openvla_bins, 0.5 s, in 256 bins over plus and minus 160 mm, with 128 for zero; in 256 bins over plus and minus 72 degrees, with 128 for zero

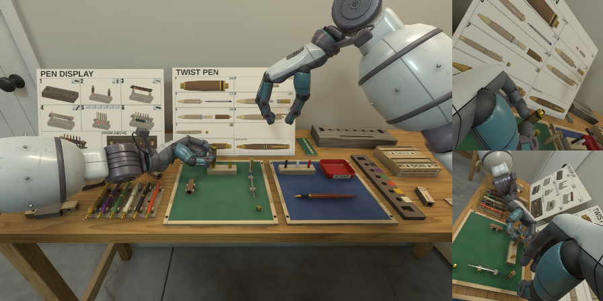R 136 -86 549, 0 85 53, -97 -13 22, 24, tips 21 36 153, 34 80 155, 9 80 154. L -34 18 654, 96 27 13, -1 47 -88, 1, tips 25 -41 134, 27 -71 136, 8 -56 79. Base. Head 0 32. Camera 419, 0 -85 -53

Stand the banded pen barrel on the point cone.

128 128 128 128 128 128 43 128 129 128 128 127 128 128 128 128 128 128 128 128 128 128 10 128 135 130 127 122 131 128 128 128 128 128 128 128 128
